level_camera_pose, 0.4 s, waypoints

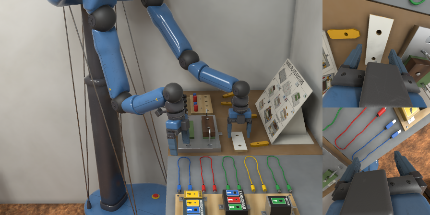R 47 826 1343, 10 99 -10, -49 -4 -87, 94. L 321 917 1582, 0 100 0, -100 0 4, 74. Base. Camera 964, -1 44 90, 100 3 0
R512706586510599490451496413094 L580729645500600500400500504074 B500500500

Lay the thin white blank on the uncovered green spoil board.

L581737646
